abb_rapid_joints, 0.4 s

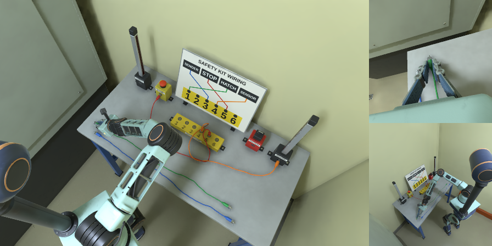R joints -15 74 50 107 31 -1 67, 213 562 845, -27 68 -68, 93 37 0, 13. Torso joints 413. Base. Camera 197 -212 2088, 28 37 -89, 81 -58 1
MoveAbsJ [-15.3,73.5,49.9,107.0,30.9,-1.4,66.9], vmax, fine, tool0;
g_MoveTo 12.7;
Set_torso [412.9];
Set_base [0.0,0.0,0.0];

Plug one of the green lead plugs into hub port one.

MoveAbsJ [-15.7,69.2,49.8,108.6,32.3,-0.5,68.0], vmax, fine, tool0;
g_MoveTo 0.1;
Set_base [-0.1,0.0,0.0];
